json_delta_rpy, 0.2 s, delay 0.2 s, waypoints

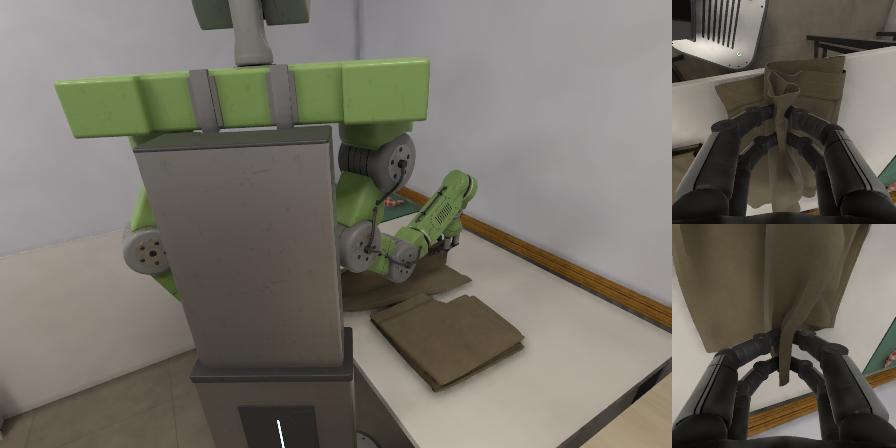R 415 -420 99, 35 7 -93, 77 54 33, 0, tips 19 -9 146, 18 7 147, -18 7 147, -18 -9 146. L 278 -60 64, 22 -13 -97, 92 36 16, 1, tips 19 3 147, 18 -14 147, -18 -9 147, -18 7 147. Base. Camera -581 -155 684, 89 6 -44, 4 -100 -6

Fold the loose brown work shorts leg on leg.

{"right": {"position": {"x": 51.0, "y": 30.4, "z": 45.5}, "rotation": {"roll": -2.9, "pitch": 1.2, "yaw": -1.5}, "thumb": {"thumb_x": -0.3, "thumb_y": 25.9, "thumb_z": -15.3}, "index": {"index_x": 0.0, "index_y": -38.0, "index_z": -26.9}, "middle": {"middle_x": 0.0, "middle_y": -37.0, "middle_z": -25.9}, "ring": {"ring_x": 0.0, "ring_y": 36.3, "ring_z": -23.7}}, "left": {"position": {"x": 37.2, "y": 20.8, "z": 28.0}, "rotation": {"roll": -2.2, "pitch": 0.8, "yaw": 1.8}, "grip": 0.00, "thumb": {"thumb_x": -0.9, "thumb_y": -27.9, "thumb_z": -17.9}, "index": {"index_x": 0.0, "index_y": 39.8, "index_z": -24.6}, "middle": {"middle_x": 0.0, "middle_y": 40.8, "middle_z": -27.9}, "ring": {"ring_x": 0.0, "ring_y": -38.8, "ring_z": -26.7}}, "base": {"forward": -0.3, "left": -0.3, "turn_left": 0.0}}
